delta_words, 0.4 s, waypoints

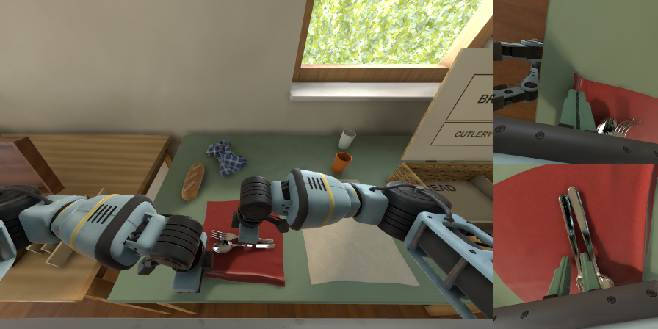R -6 511 204, -12 99 0, -7 -1 -100, 17. L -122 512 110, 0 100 -1, 0 1 100, 2. Base. Head 0 45. Camera 530, 0 70 71, 100 0 0

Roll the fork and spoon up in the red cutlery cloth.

R down 1 close 17 L close 2 E500501
